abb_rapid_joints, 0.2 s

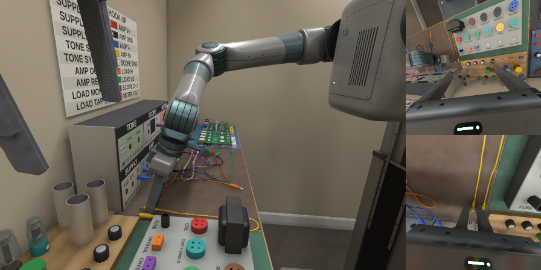R joints 83 -3 -114 81 -113 67 -82, 627 110 20, 31 -2 -95, 6 100 0, 21. L joints 123 58 -125 91 -56 73 -162, 616 385 314, 3 -33 -94, 9 94 -33, 128. Torso joints 760. Base. Camera 463 610 367, 6 -96 -28, -100 -8 3
T_ROB_R: MoveAbsJ [83.2,-2.8,-114.4,81.4,-113.4,66.6,-81.9], vmax, fine, tool0;
T_ROB_R: g_MoveTo 20.6;
T_ROB_L: MoveAbsJ [122.6,58.1,-125.5,91.0,-56.5,73.3,-161.6], vmax, fine, tool0;
T_ROB_L: g_MoveTo 128.0;
Set_torso [759.6];
Set_base [0.0,0.0,0.0];

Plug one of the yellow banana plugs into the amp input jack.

T_ROB_R: MoveAbsJ [82.8,-2.8,-114.6,80.9,-113.7,66.2,-82.1], vmax, fine, tool0;
